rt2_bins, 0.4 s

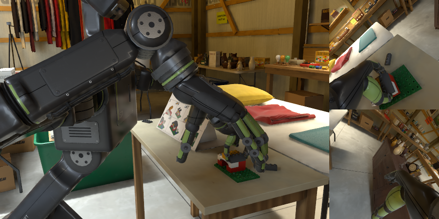R 375 -399 310, 0 0 -100, 100 0 0, 96, tips 15 -12 123, 21 106 124, 4 106 125, -13 107 122, -28 104 102. L 449 215 62, 0 2 -100, -86 -51 -1, 57, tips 13 -10 124, 23 -83 125, 6 -83 125, -10 -43 56, -22 -42 51. Base. Camera 369 -845 496, -17 96 -23, 99 17 -3

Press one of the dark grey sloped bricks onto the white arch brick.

0 128 128 128 128 128 128 0 128 128 128 128 128 128 128 128 128 128 128 128 128 128 128 128 128 123 130 129 129 143 128 128 128 128 128 128 128 128 128 128 128 128 128 128 128 128 128 128
